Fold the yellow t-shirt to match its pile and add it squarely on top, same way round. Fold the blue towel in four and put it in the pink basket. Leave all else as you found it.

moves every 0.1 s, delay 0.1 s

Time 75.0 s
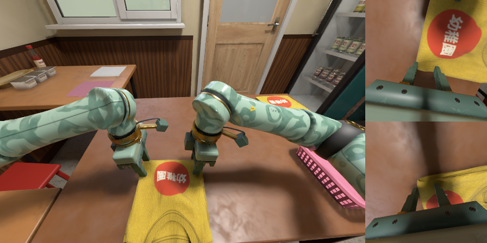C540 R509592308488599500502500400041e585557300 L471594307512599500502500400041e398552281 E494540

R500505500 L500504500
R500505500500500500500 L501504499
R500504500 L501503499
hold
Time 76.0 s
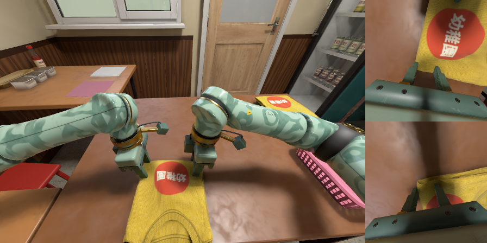C540 R509595308488599499502500400037e585558300 L472596307512599500502500400037e398553281 E494540

R500501500 L500501500
R499502500 L500502500
hold
R500502500 L500502500
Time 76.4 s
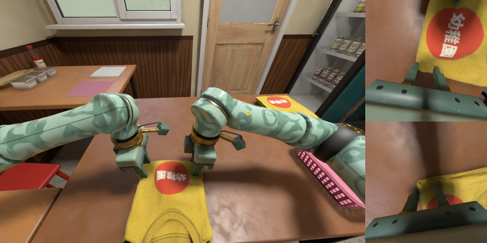C540 R508595308488599499502499400037e585558300 L472596307512599500502500400037e398553281 E494540

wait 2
R500502500500500500494 L500503500501500500494
hold
L500502500500500500500
R500503501
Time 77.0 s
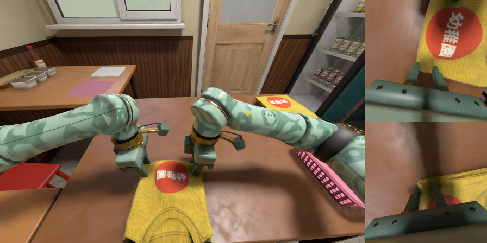C540 R508595308488599499502499400031e585558300 L472596307512599501502501400032e398554281 E494540

R500503500501500500495 L500502500500500500494
R500502500
L500503500
hold
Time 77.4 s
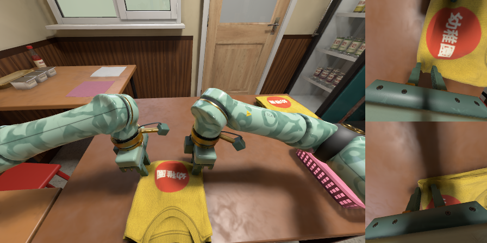C540 R508595308488599499502500400027e585558300 L472596307512599500502500400027e398554281 E494540

R500503501500500500494 L500503500500500500494
hold
L500502500
hold
R500502500501500500493 L500503500500500500494
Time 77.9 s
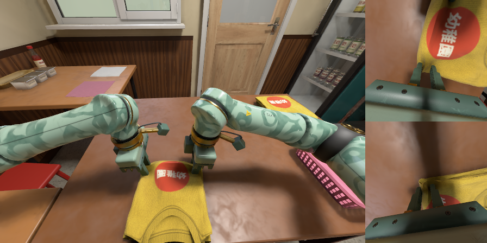C540 R508595308488599499502499400022e585558300 L472596307512599500502500400022e398554281 E494540

hold
R500503501
hold
R500503500500500500492 L500503500500500501492
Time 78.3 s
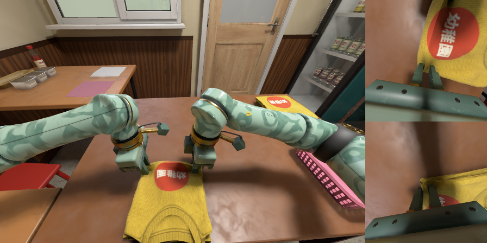C540 R508595308488599500502500400017e585558300 L472596307512599500502500400017e398554281 E494540

R500503500500500500492 L500503500500500501492
R501503501500500500495 L500503500500500500495
R501502501500501500495 L499503500500500500495
R500503500
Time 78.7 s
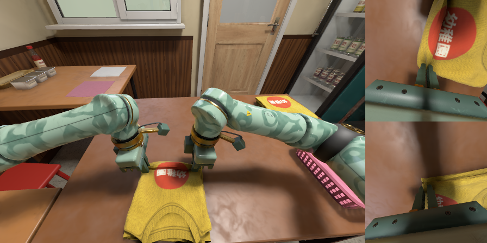C540 R508595308488599500502500400008e585558300 L472596307512599501502500400005e398554281 E494540

R500503500
L500502500
L500503500500500500490
hold
hold
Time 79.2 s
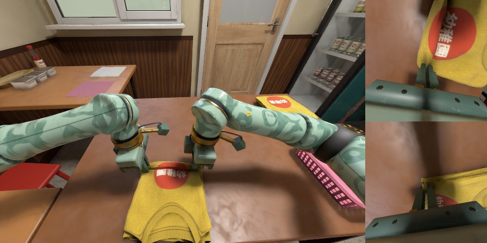C540 R508595308488599500501500400008e585558300 L472596307512599501502500400005e398554281 E494540

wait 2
R501499499 L500499499
R501495498 L500495498
R500491497 L500491497
R500487497500499500500 L500488496
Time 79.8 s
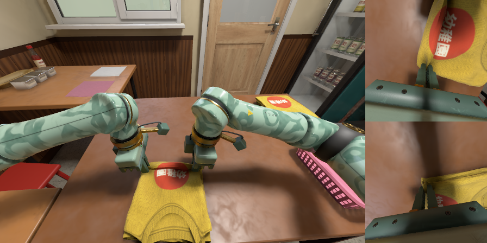C540 R508594308488599500501500400007e585557300 L472594306512599501502500400005e398552281 E494540

R500485497 L500486496
R501485497 L500485496
R501484498 L500483497
R500482498 L500482498
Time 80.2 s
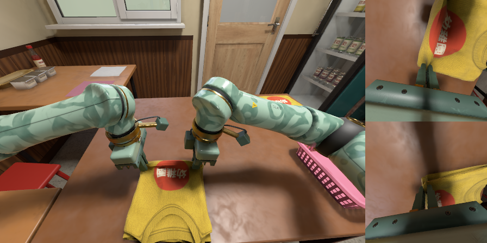C540 R509588307488599500502500400007e585553301 L472588305512599501502501400004e397546281 E494540

R500481499500500499500 L500481498
R500480500501499499500 L501480499
R500477500 L501477500
R500475500501499500500 L500475500501499500500
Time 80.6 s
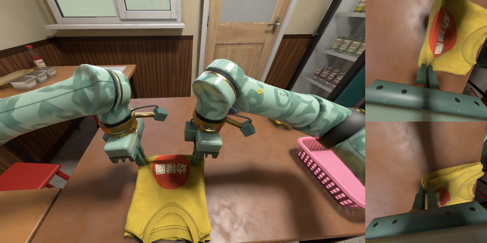C540 R509579306489599500503501400007e584546302 L472580305512599501502500400004e398539282 E494540

R500473501502499500500 L500474500
R500472502 L500473501501499500500
R500471503501500500500e496483501 L500471502502499500500
R500472504501499500500 L499471502
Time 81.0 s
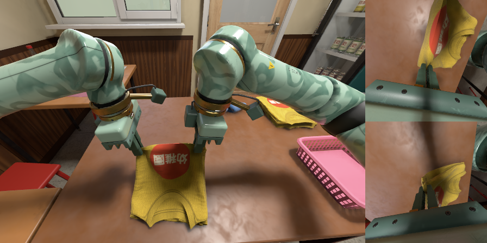C540 R509567307489599502504503400007e582538302 L472568305512599503503502400004e398530281 E494540

R499472504502499500500 L499472503501500500500e504483499
R499473504502499500500 L500474503502500500500e504484499
R500475505502499500500 L500475504502499500500e505484499
R500477506 L500476505502499501500
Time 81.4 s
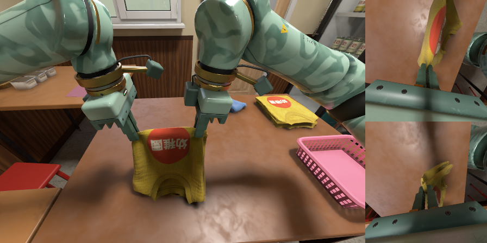C540 R508555309488599504505505400007e581529302 L472556307512599505504505400004e400522280 E494540

R499478507502500500500 L500478506502499500500
R499479509503499501500 L499479508503499500500
R499481511503499501500 L498480510
R499481512503499500500 L499481511502500500500
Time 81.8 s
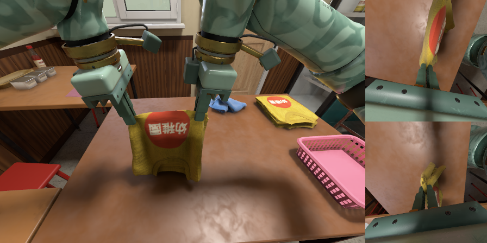C540 R508546313487599507506508401007e580522301 L471547310511599508505508400004e402516280 E494540

R498482513 L499482513503499500500
R498484513502500500500 L499484513503499500500
R499486513503500500500 L499485513503499500500
R499486513503499500500 L499486512
